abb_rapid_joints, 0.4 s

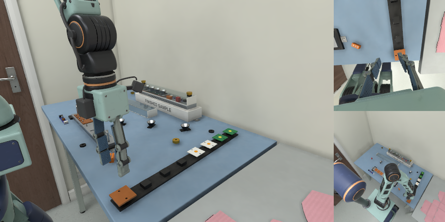R joints -6 20 -49 144 36 28 -84, 249 -178 87, 1 1 -100, 16 -99 -1, 60. Torso joints 409. Base. Camera 97 -579 355, 59 73 -34, 77 -64 -4
MoveAbsJ [-6.0,19.7,-49.4,144.1,36.2,27.6,-84.1], vmax, fine, tool0;
g_MoveTo 60.3;
Set_torso [409.5];
Set_base [0.0,0.0,0.0];

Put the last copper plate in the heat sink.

MoveAbsJ [7.0,26.9,-42.3,140.6,44.9,25.5,-91.0], vmax, fine, tool0;
